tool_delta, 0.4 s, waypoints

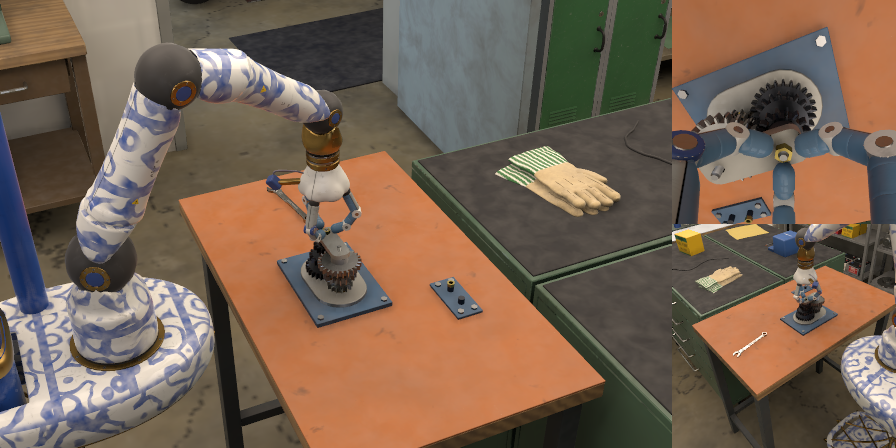R -39 973 1385, 0 100 0, 45 0 89, 20, tips 0 -18 133, 16 9 132, -15 9 132. Base. Camera 1078, -1 57 82, 100 2 0

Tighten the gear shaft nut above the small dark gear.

R500501500500500400501t500501500i500500500m500500500
